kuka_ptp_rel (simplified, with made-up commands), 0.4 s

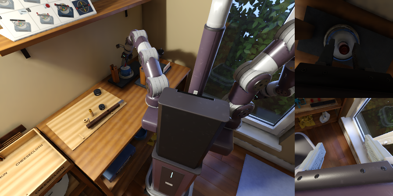R joints 58 -4 21 139 65 49 -2, 299 -279 252, 56 38 -73, 80 -46 38, 94. L joints 41 55 9 59 -23 44 -120, 468 627 152, 2 37 -93, 100 -6 0, 42. Torso joints 726. Base. Camera -496 14 848, 65 27 -71, 37 -93 -2

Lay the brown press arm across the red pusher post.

R: PTP_REL {A1 0.01, A2 -0.10, A3 -0.02, A4 0.08, A5 -0.01, A6 0.01, A7 0.01}
L: PTP_REL {A1 0.99, A2 -12.90, A3 3.02, A4 11.11, A5 -2.21, A6 1.16, A7 8.58}
